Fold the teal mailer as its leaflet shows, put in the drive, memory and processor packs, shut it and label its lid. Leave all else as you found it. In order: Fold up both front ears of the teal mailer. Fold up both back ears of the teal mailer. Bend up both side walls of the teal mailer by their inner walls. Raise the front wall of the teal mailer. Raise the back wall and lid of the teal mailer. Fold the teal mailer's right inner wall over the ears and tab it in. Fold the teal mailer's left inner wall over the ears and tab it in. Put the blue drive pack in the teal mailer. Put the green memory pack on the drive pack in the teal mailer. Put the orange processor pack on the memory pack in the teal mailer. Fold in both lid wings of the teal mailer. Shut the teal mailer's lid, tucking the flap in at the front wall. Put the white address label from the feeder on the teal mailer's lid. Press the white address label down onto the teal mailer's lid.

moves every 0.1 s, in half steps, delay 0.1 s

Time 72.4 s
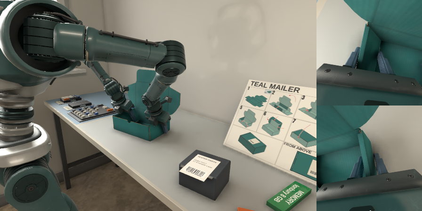C516 R502601483523587543580509440031e507511400 L459598512531586540580500440048e395506528

L500504502500500502503
hold
hold
R502514500 L497508505500500500460
R504510499501500496500 L493512507500500500460
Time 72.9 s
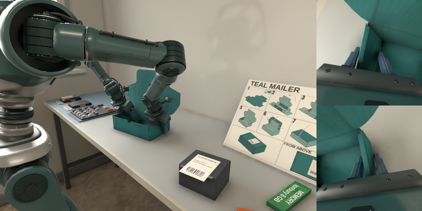C516 R502601483523587543580509440031e507511399 L458598512531586541580500440049e395506528

R504502499501500494500 L489514510500500500460
R504494499501500492500 L490510512500500500460e483514507
R504488499501500494500 L491508510e479518508
R504482499499500494500 L489506510e479516508
R504480501497500494500 L491504508
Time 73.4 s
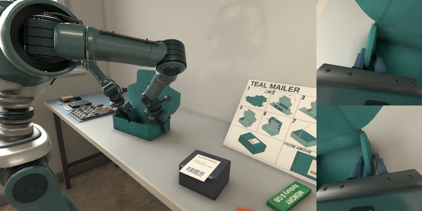C516 R502598482527587542580504440031e507509399 L456600514532586540580498440015e390509530

R502482502497500494500
R502484500 L498500500
R502488500500500498500
R502494500498500498500
L502500502
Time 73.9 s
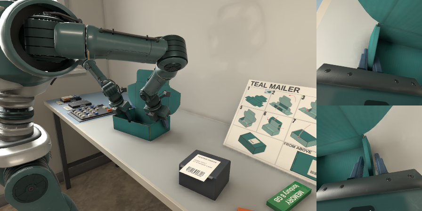C516 R503595482529587540580501440031e507507400 L455600515531586541580500440009e390509530

R500500500
hold
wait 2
R500500500 L500498498
R498498498 L497498496
hold
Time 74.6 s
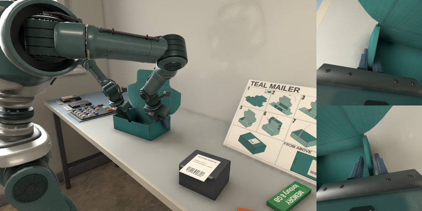C516 R503595482530587540580500440031e507506400 L455600515530586541580500440009e390509530

hold
hold
L500500500500500500507
L500502500
L500510500
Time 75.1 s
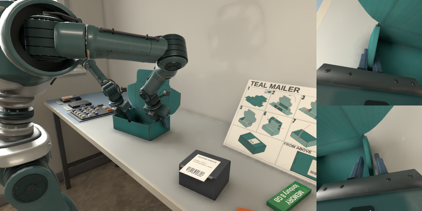C516 R503594482530587540580500440031e507506400 L455600514530586541580500440009e390509530

L500516498
L498522498498500500507
L498528498
L498532500500500500507
L498534500500500500500
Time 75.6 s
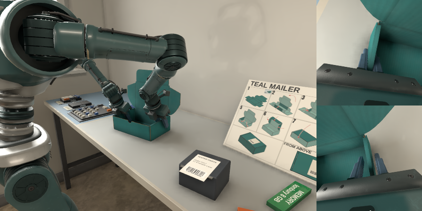C516 R502594482530587540580500440031e507506400 L455601514530586540580500440010e390510530

L498536500
L500538502
hold
L500536502
hold
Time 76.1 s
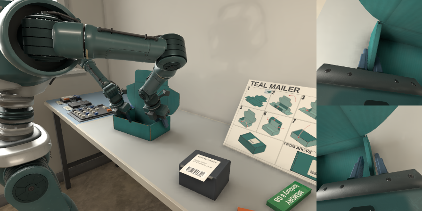C516 R502594481530587540580500440031e507507400 L455602514529587539580500440010e390511530

hold
hold
L501536504504500497516
L499536504
L497534507508500501500
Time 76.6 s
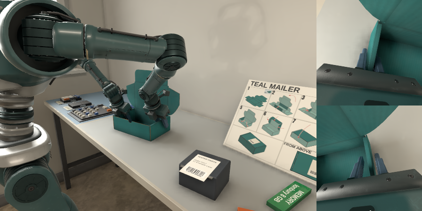C516 R502594481530587540580500440031e507507400 L455602514529588538580499440024e390511530

L495532509513500504500
L493532509515500508500
L493532509516500510500
L493532509515500508500e527516481
L495532509513500504500
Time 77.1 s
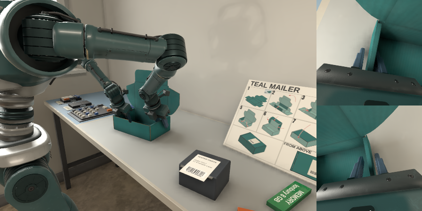C516 R502594482530587540580500440031e507506400 L454602514523588542579508440026e393511529

hold
hold
L499524506508498497500
L501512504505498495500
L502492502502498489500
L504474501500498486500
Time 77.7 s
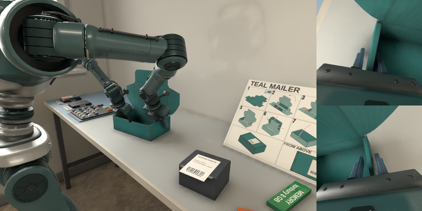C516 R503595482530587540580500440031e507507400 L454602514523588542579508440026e393510529

L506464499498500486500
L506468497498500490500
L504484499499500494500
Le504492499
L500500500
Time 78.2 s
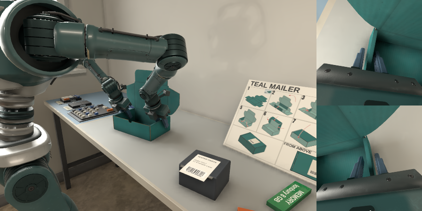C516 R503594482530587540580500440031e507506400 L455596514530586540580500440026e389507531

hold
R500496500 L500496500
R500474500e504476497 L496474501
R502446500 L488448500496500503500
R502412502 L464424500491502508500
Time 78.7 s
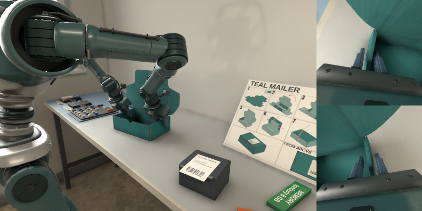C516 R503591482530587540580500440031e508502399 L455592514531586540580500440026e387503532

R502396500500496500500 L438414502488506512500
R508402487500476500500e510432452 L414420504483510517500e409432525
R513424469500456500500e511438431 L399436505479510520500e394438520
R518452461500446500500 L399454505479510520500
R515476459500442500500e503464433 L407466503481510519500
